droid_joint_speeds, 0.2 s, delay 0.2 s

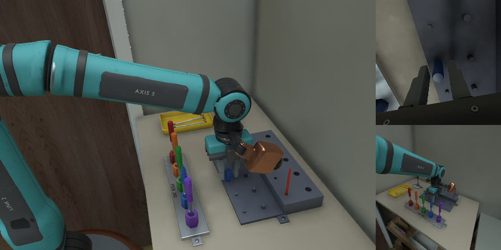R joints 0 -8 119 0 69 91, 550 0 35, -1 0 -100, 100 -1 -1, 28. Camera 363 -569 597, 13 82 -56, 97 -21 -8

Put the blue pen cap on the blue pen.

[0.01, -0.01, 0.01, 0.03, -0.02, -0.02, 0.92]
